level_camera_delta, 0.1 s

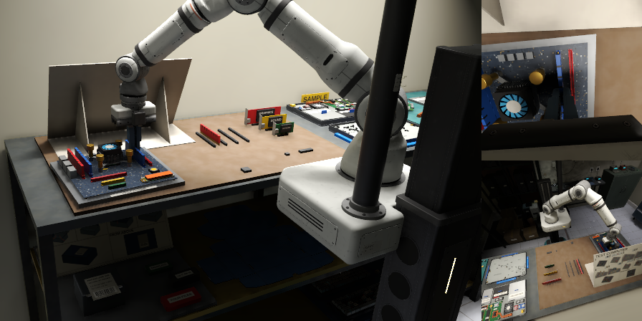R -267 511 1260, -1 100 1, 84 0 55, 5. Base. Camera 1430, 2 39 92, 100 -6 0

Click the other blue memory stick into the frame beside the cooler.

R500498500499500500495 B500500500
